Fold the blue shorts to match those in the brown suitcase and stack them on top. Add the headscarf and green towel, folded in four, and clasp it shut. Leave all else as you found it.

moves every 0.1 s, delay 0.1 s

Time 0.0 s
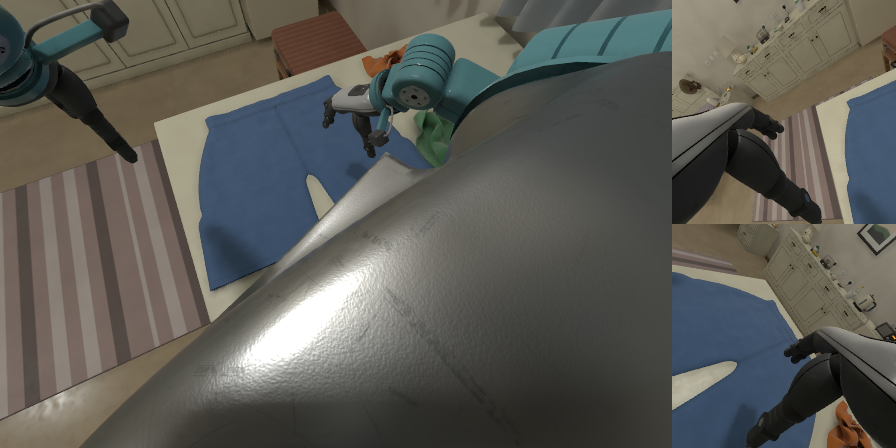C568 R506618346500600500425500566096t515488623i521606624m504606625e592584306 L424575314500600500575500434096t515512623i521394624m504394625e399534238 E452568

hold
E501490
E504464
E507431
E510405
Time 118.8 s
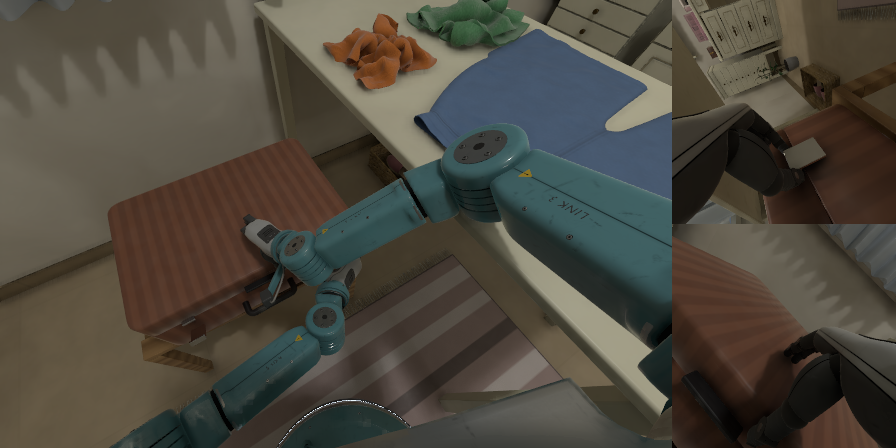C558 R458644324480596520432472568096t515488622i522606624m504606626e547567310 L496654327454543578414499449014t515474624i515434625m506456563e444609234 E486558

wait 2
L500500499
L501501498
Rm501499500 L502501496501500499500
L503502495
L503502495
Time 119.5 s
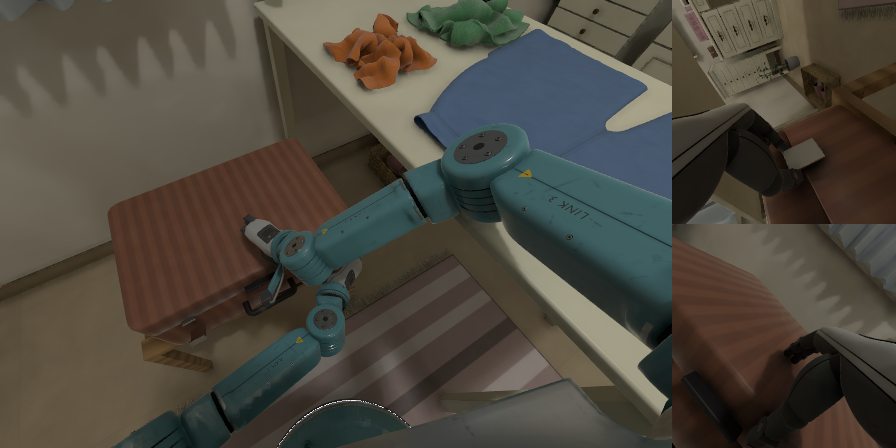C558 R458644324480596520433472568096t515488623i522606624m504606625e547567310 L496655327454542578414500449013t513473624i515435625m506456563e445609233 E486558

L505501494
L506501493
L507502492
L506504492t506470489i506531487m500499500
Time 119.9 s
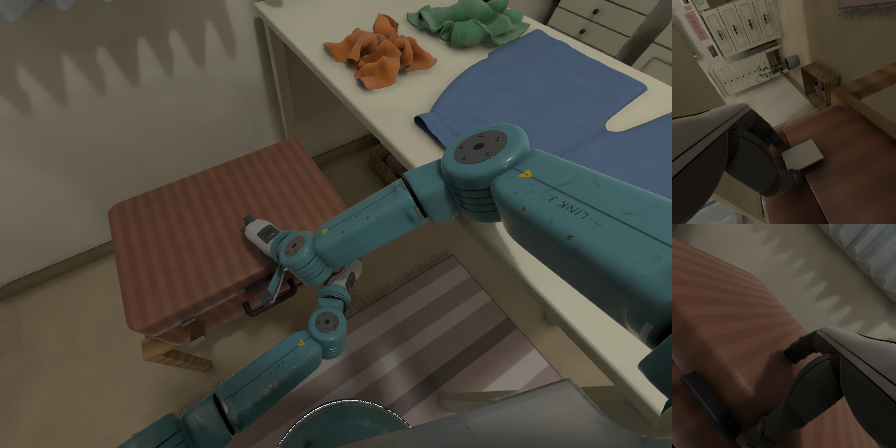C558 R459644324481596520433472568096t516488623i522606624m504606625e547567310 L496655326453542578414500448013t513474624i515435625m506456563e445610233 E486558

L505504494
Rm499500500 L506499496i505525489
L507498495
L507498494
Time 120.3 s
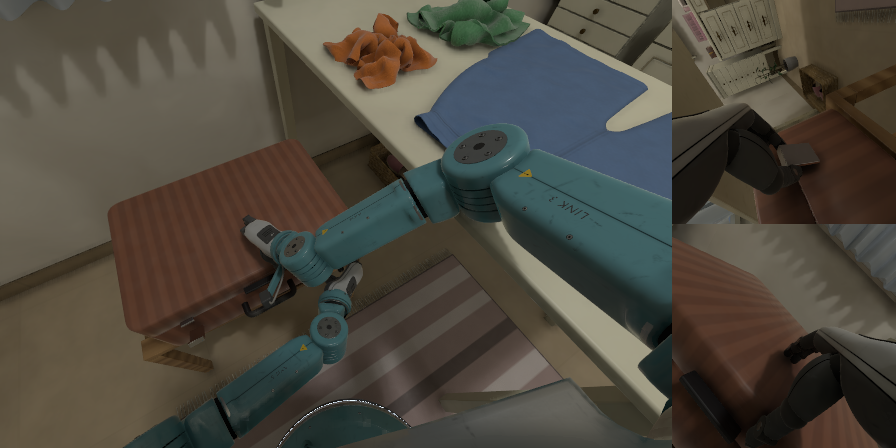C558 R458644323480596519432472568096t516488623i522606624m504606625e547567310 L497658324453542578414500448005t516469623i516442623m506455563e446610232 E486558

L507498494i504521490
Rt496505500 L508499494
L508499494
L508499494
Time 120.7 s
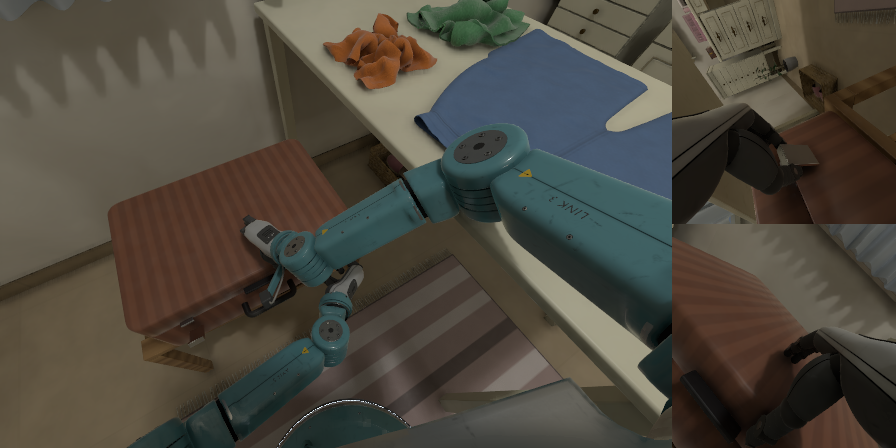C558 R458644323481596519432473568096t516488623i522606624m504606625e547567310 L497659323453542578414500448005t517469623i517443623m506455563e446610232 E486558

L508499494
Rt495506501 L509500493
L509500493
L509500494
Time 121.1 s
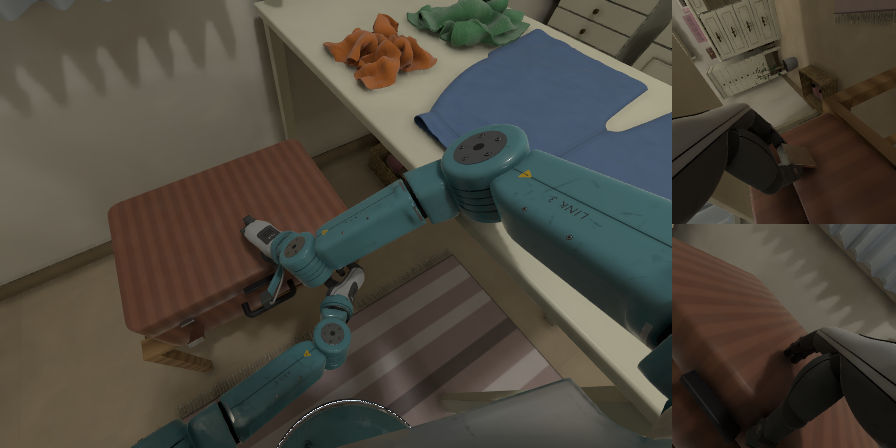C558 R458644323480596519432472568096t516487622i522606624m504606625e547567310 L498660322453542578415500448004t517468623i517443622m506455563e447610231 E486558

Rm501500500 L508501494i503519492e502500501
Rt494507501 L509501494e500500503
L509501494e500500504
R500500503500499500500 L508501494499501499500e501500502
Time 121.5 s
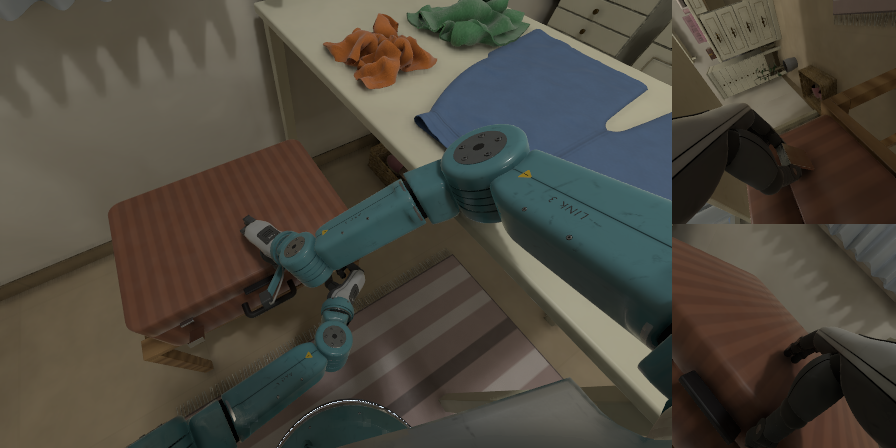C558 R459644323481596519433473569096t516487622i522606624m504607625e547567310 L498661321453541578415500448004t516468623i516443623m506455563e447610233 E486558

Le502500500
Rt494507501
Rm500499501
Rt493507501
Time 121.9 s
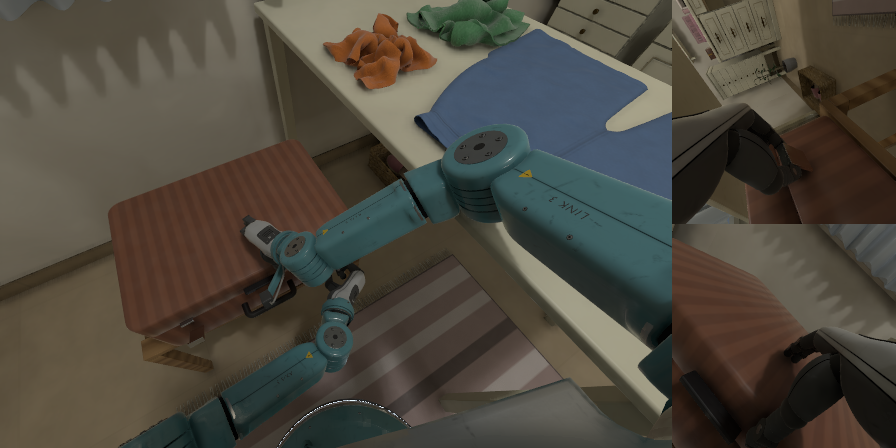C558 R458644323480596519432473568096t516487622i522606624m504607625e547567310 L498662321453542578415500448004t516468623i516443623m506455563e446609233 E486558

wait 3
Rm501498500
hold
hold
Rt493507501 L507498497
L506498499
hold
Lt504475489i503517493
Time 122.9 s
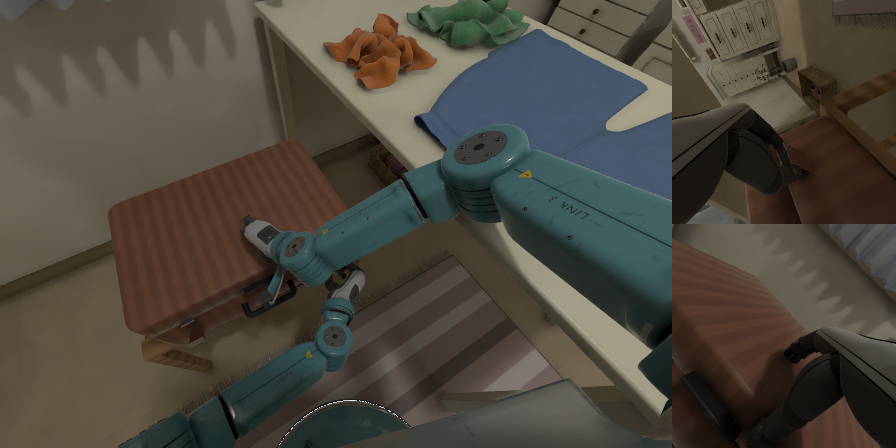C558 R458644323480596519433473568096t515487622i522606624m504607625e547567310 L498662322453542578414500448003t516468623i517444622m506455563e446609234 E486558

Rm500498501 L506499498
hold
hold
Rm501498501 L500500500500500500500
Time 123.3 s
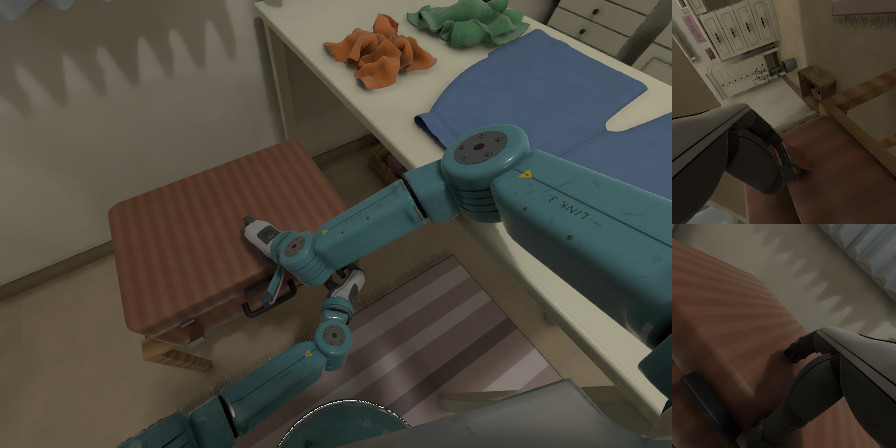C558 R458644323480596519432472568096t515487622i522606624m504607625e547567310 L498662322453542578414500448002t516467622i517444622m506455563e446609234 E486558

R501500504
Lt503476490i503521492
Rt493506500 Lt502480492
Lt502481493i503520492
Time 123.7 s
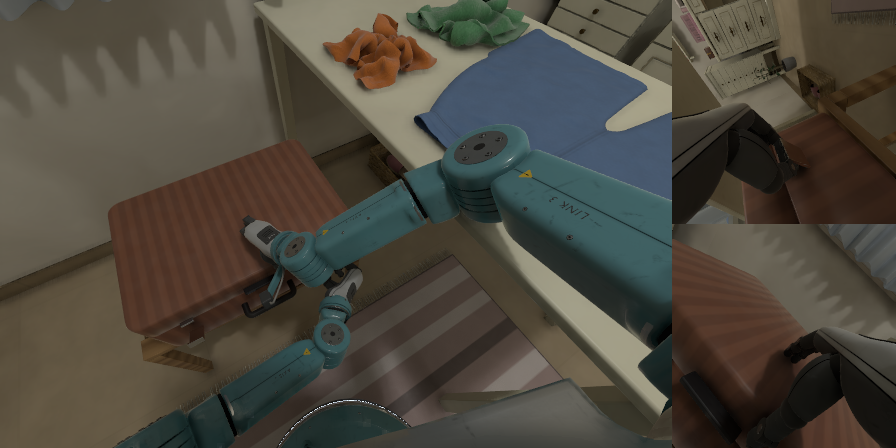C558 R458644323480596519433472568096t515487622i522606624m504607626e547567310 L497662323452542577415500448000t517462620i518445623m506455563e446609234 E486558

Rm500497500 Lt500491497i500511496
Lt499500499i499500499
Lt500500499i500499499
Lt500500499i500499499
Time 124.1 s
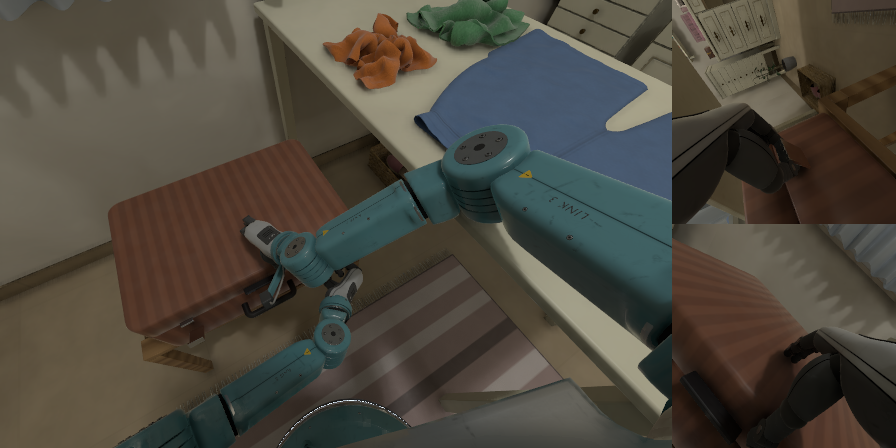C558 R458644323480596519433472568096t515488622i522606624m504607625e547568310 L497662323452542577415500448001t517464621i517443623m506455563e446609234 E486558

Lt500500499i500499500
Rt494506500 Lt500501500i500498500
Lt500511502i500488502m500500503
Lt499522503i499477502m500502507
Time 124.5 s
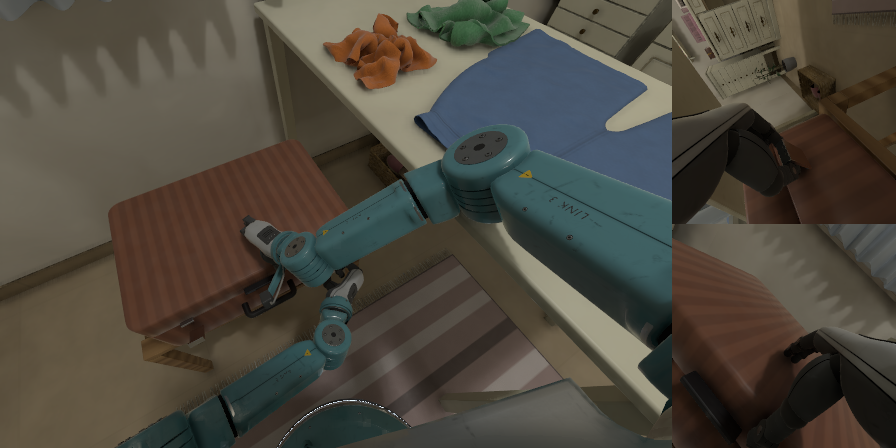C558 R458644323480596519432472568096t515488622i522606624m504607625e547568310 L497662322453542577415500448004t516467621i517440623m506455563e446609234 E486558

Lt499527503i498477502m500500506
Rt495505501m501496501 Lt499516502i498486501m500500506
Lt499505501i499496500m500500505
hold
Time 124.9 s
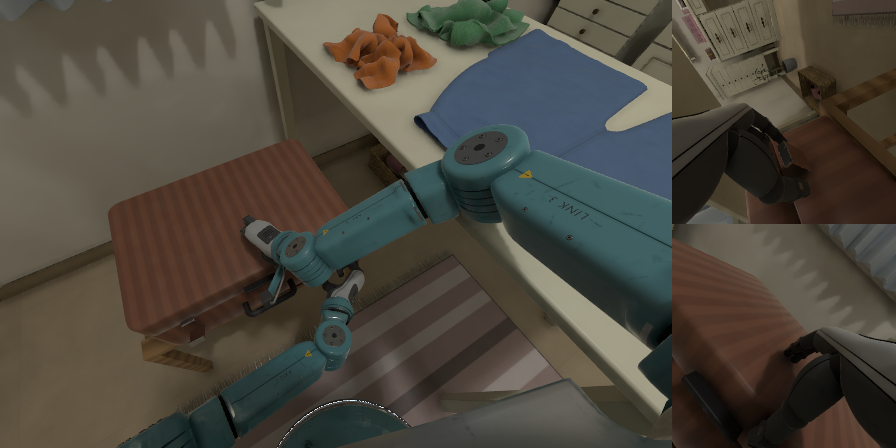C558 R458644323480596519432472568096t515488622i522606624m504607625e547568310 L498662322453542578414500448040t515492624i515417626m506455570e446609234 E486558

Lt500498500m500501503
hold
hold
Rt496505500
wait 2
Rm500496500
hold
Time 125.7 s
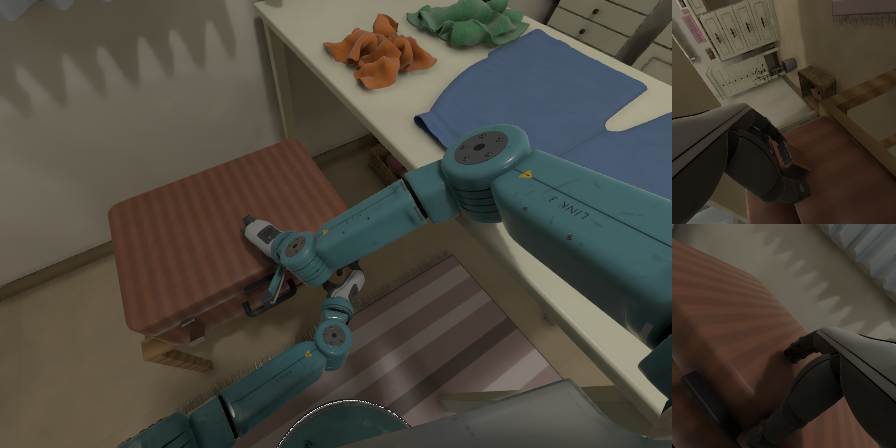C558 R458644323480596519432472568096t515488622i522606624m504606625e547568310 L498662322453542578414500448037t515489624i515418625m506457574e446609234 E486558

Rt496505501
hold
hold
Rm499497501
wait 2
Rt497505500
Rm500498501
R500499503
R501487501e506497502 L506494493500501499500
R503469498500500499500e511489506 L514485482t500501500i500498500
R504457498500500499500m500501500e511478511 L513482478
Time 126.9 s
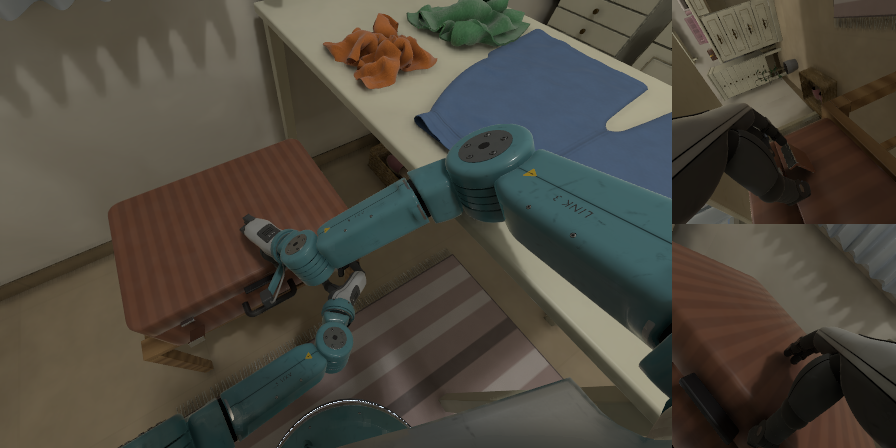C558 R459638323480596520432472568096t514490622i522606624m504604626e550566311 L501659318454543578414501449037t515489624i515417625m506457574e446610231 E486558

R504456502e509472512 L504484479
R503457506t502497501m500502499e508470510 L495488483t500502500i500498500
R504457509t503496501e509469509 L491490484500500500500i500499500
R504457510t503496501e509469508 L489491484t500503500i500497500
